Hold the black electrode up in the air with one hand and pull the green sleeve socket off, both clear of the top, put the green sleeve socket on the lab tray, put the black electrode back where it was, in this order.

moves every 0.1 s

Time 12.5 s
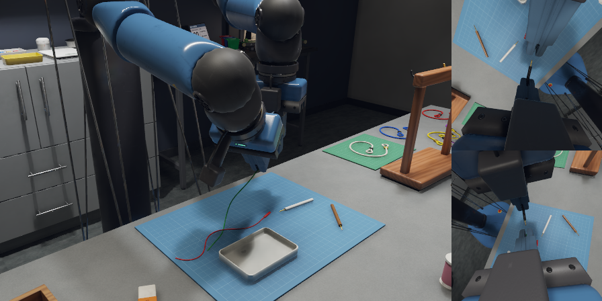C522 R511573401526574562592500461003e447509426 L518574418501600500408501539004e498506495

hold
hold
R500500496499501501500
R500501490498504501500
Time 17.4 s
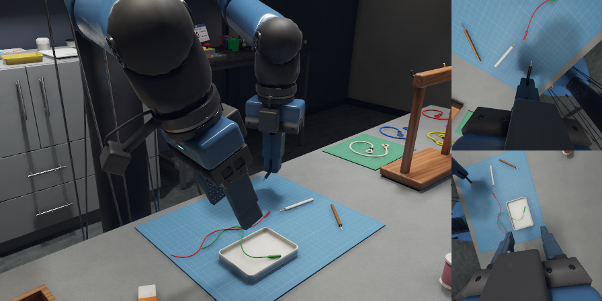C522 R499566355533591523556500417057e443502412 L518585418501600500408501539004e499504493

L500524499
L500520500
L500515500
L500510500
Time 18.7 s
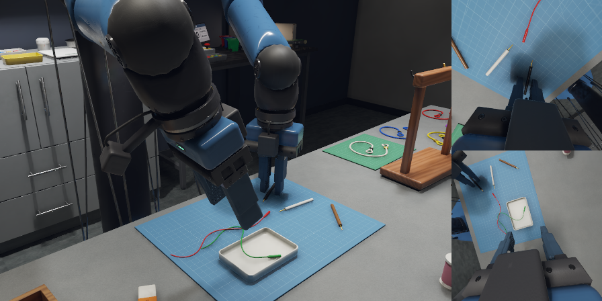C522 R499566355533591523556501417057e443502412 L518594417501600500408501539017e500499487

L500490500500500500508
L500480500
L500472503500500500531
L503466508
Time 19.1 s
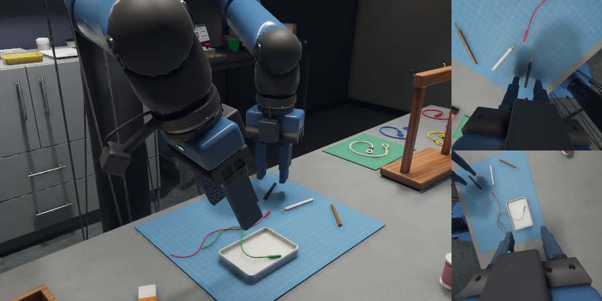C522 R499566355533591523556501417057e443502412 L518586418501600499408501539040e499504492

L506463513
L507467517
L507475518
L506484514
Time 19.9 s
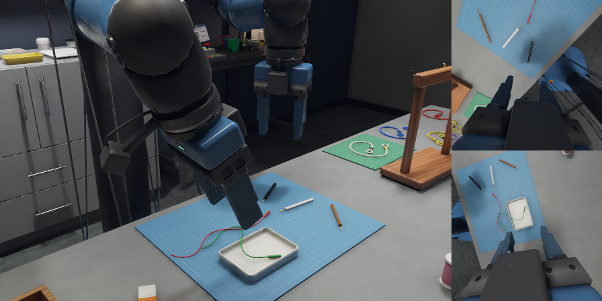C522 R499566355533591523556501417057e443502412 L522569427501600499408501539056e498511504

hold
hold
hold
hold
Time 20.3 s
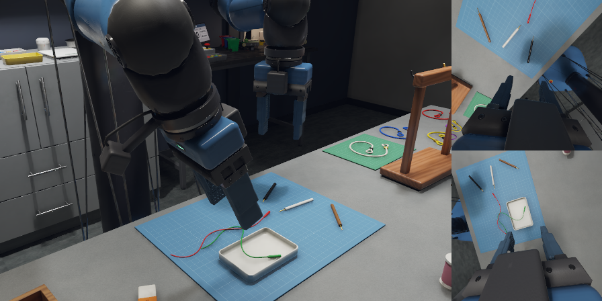C522 R499566355533591523556500417057e443502412 L522569427501600500408501539056e498511504

L500500500
hold
hold
hold
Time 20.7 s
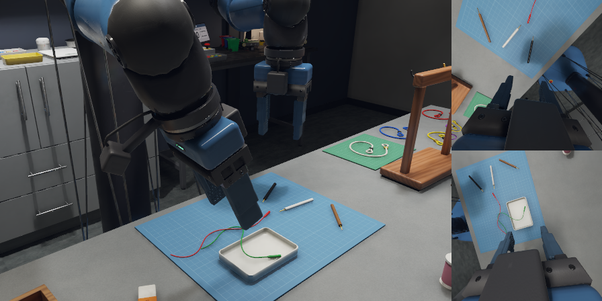C522 R499566355533591523556501417057e443502412 L522569427501600500408501539056e498511504

done
